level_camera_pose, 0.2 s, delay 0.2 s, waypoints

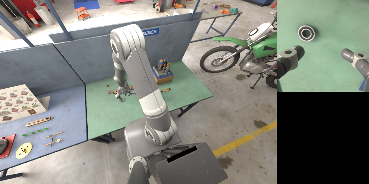R -136 812 461, 0 100 -1, 90 0 43, 68, tips 0 -47 173, 30 124 157, 0 45 175, -30 124 157. Base. Head -19 58. Camera 893, 0 84 54, 100 0 0
R466703365500600499590500543068t500500500i500500500m500500500r500500500 B500500500 E500500

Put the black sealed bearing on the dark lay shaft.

R456707364500600500595500533069i500499501m500500501r500499501 B500500499 E505500
